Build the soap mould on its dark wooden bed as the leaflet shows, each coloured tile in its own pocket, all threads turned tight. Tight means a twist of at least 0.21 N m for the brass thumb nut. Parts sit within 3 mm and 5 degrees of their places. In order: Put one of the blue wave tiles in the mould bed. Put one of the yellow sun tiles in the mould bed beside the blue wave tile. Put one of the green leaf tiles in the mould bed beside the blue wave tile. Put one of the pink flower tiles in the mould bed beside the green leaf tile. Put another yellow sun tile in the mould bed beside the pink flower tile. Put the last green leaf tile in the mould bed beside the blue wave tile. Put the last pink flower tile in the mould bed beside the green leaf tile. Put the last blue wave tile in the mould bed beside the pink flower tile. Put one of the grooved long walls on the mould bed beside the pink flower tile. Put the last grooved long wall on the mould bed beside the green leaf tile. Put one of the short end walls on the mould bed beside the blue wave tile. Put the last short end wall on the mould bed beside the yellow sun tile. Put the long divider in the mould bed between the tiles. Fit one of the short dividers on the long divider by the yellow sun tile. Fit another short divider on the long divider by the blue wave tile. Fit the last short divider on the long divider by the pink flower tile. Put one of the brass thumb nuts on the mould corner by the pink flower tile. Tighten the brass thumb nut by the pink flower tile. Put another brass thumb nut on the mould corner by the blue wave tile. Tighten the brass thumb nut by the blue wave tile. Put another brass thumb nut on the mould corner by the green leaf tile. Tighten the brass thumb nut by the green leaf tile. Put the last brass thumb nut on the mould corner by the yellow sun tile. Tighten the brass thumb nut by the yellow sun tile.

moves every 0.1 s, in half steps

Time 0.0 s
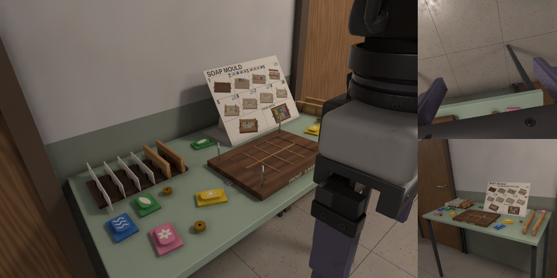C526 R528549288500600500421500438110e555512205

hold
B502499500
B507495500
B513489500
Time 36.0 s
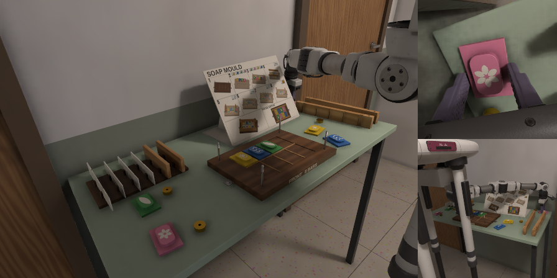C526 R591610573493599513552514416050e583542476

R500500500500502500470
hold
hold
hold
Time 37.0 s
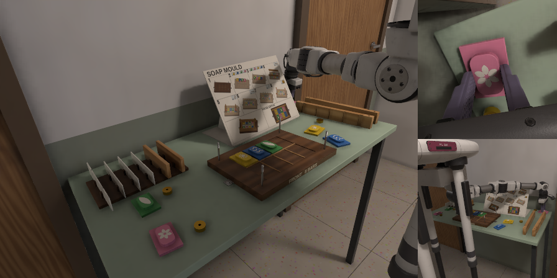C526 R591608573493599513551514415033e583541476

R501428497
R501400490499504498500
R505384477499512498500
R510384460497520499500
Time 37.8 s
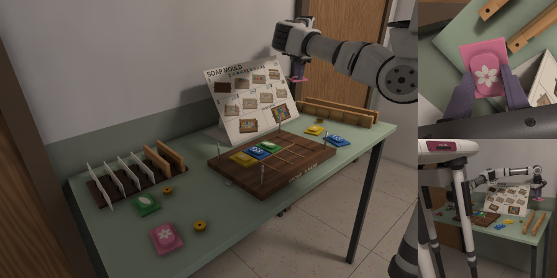C526 R597575550498599513514513402033e558520464

R511500375497558499500
R496502372496554497500
R478502373496550497500
R464502376499544498500
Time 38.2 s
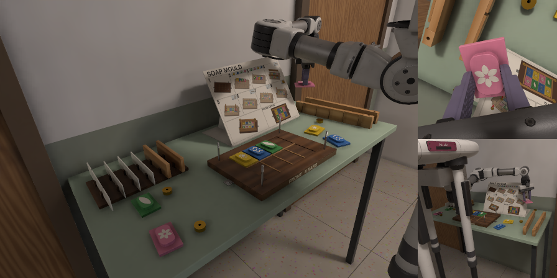C526 R595575523503599511476512404033e539518448

R451502381499538498500
R442502386499536498500
R437502389500532500500
R432502389500530500500
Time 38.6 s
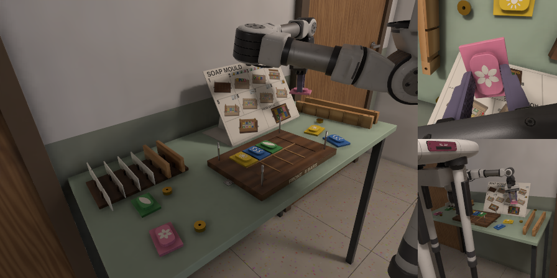C526 R583576499506599511453513412033e524519425

R430500390499530498500
R430502390499530498500e463530370
R431502392500530500500
R433504391500530500500
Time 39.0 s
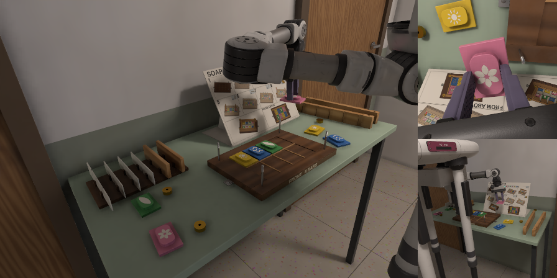C526 R570576479509599510438514423033e516525398

R434516392500530500500
R437536398502528499500
R446568418501522497500
R460592440499516498500
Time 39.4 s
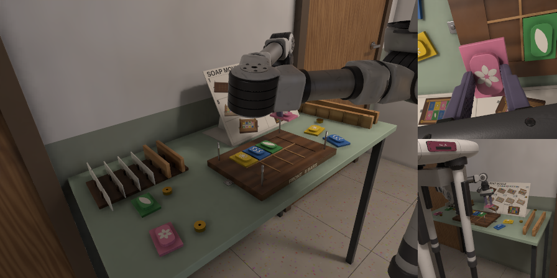C526 R557583459512599510424515436033e516535370

R476598465500510500500
R489586483
R496560493
R499536498
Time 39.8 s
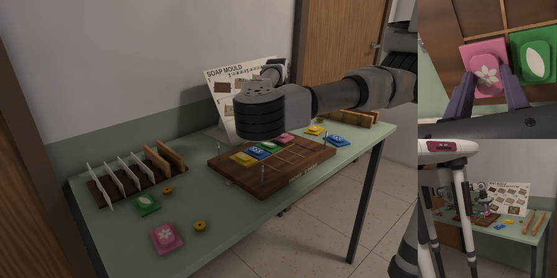C526 R554601454512599509421516440033e519544363

R500516500
hold
R500500500
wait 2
R498506501497502499500
R498514501496502497500
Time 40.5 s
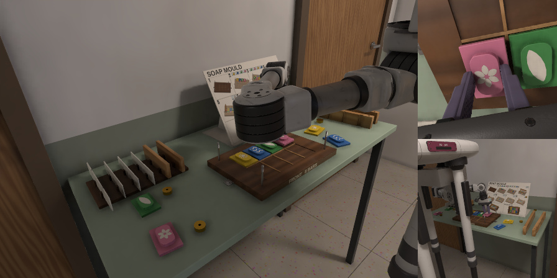C526 R554603454512599509421515440033e518545363

R498516501
R500512500
R500508500
hold
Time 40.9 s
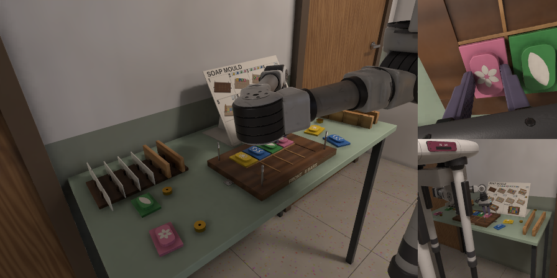C526 R554606454513599508421515440033e518547364

hold
R500502500499500498511
hold
hold
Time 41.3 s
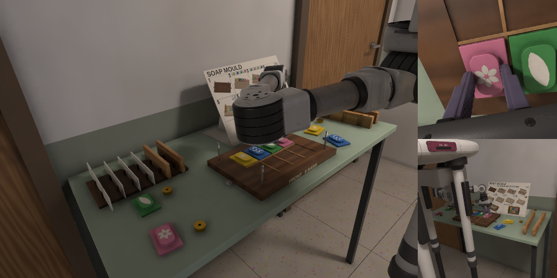C526 R554606454514599508421516440034e518547364

hold
hold
hold
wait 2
R500486500
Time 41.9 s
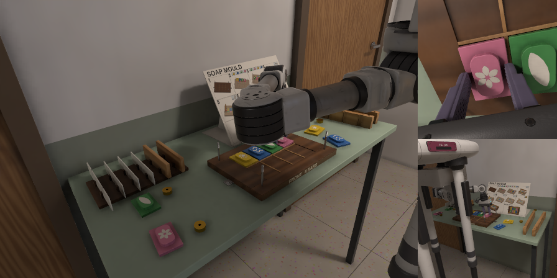C526 R554606454514599507421516440044e518547364

R500466500
R500444500
R500434500
R502444499
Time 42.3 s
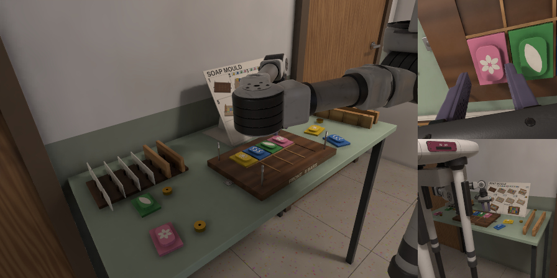C526 R554597454514599507421515440044e518541364

R502464499
R500484500
hold
R500500500
